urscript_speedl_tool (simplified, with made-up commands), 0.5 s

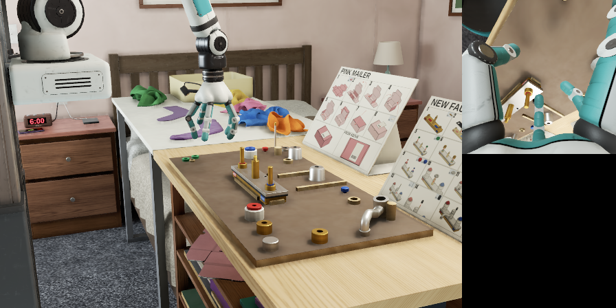R -53 331 1469, 0 100 0, 99 0 12, 84, tips 0 -57 147, 113 -36 129, 27 38 146, -28 38 147, -113 -37 129. Base. Camera 457, -1 26 97, 100 2 0

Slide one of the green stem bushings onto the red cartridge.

speedl(in_tool([0.211, -0.080, 0.053, -0.01, -0.01, 0.12]), a=5)
rq_move(180)
set_thumb([0.000, 0.034, -0.015])
set_index([0.000, 0.000, 0.000])
set_middle([-0.016, -0.021, -0.023])
set_ring([0.016, -0.021, -0.023])
set_little([0.000, 0.000, 0.000])
set_base([0.000, 0.000, 0.000])
